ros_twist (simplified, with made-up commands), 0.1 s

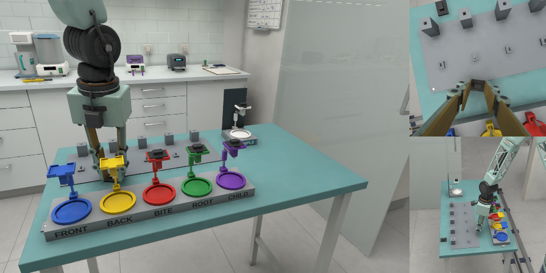R 503 -331 29, 13 0 -99, -36 -93 -5, 36. Base. Camera -153 -353 411, 85 -33 -41, -35 -94 2

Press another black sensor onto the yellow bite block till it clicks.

twist: {linear: {x: 0.000, y: 0.000, z: 0.000}, angular: {x: 0.00, y: 0.00, z: 0.00}}
gripper: {position: 0.013}
cmd_vel: {linear: {x: 0.000, y: 0.000}, angular: {z: 0.00}}
